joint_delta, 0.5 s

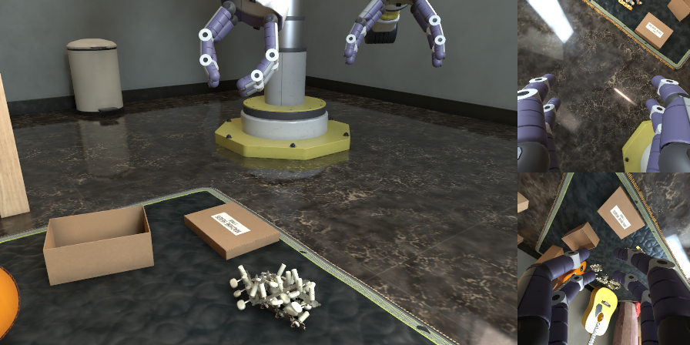R joints 50 22 -64 89 21 -100 -26, 800 -253 369, 34 -34 -87, 25 93 -26, 50, tips 29 -43 234, 29 32 235, -29 32 235, -29 -32 235. L joints 5 1 -14 125 6 -102 83, 604 198 403, 38 -17 -91, -40 -92 0, 202, tips 29 117 235, 29 -117 235, -29 -117 235, -29 117 235. Torso joints 351. Camera 1743 -287 505, -93 9 -35, 10 99 0

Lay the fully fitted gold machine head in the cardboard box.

R566400451311439593467472t500516498i500483497m500483497r500517497 L498500500500500503500500t500500500i500500500r500500500 T501
